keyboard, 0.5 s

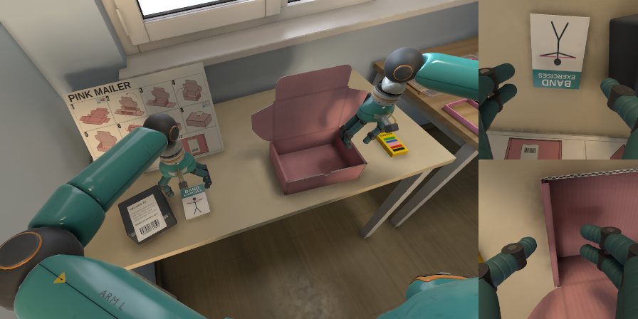R 303 542 477, -11 99 -1, -98 -11 -19, 44, tips 0 -31 145, 12 30 146, -12 30 146. L -193 583 367, 0 100 1, -95 1 -32, 88, tips 0 53 146, 12 -51 147, -12 -52 147. Base. Camera 657, -6 78 62, 100 8 0

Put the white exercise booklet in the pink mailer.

L> a1 f43 w1 e1
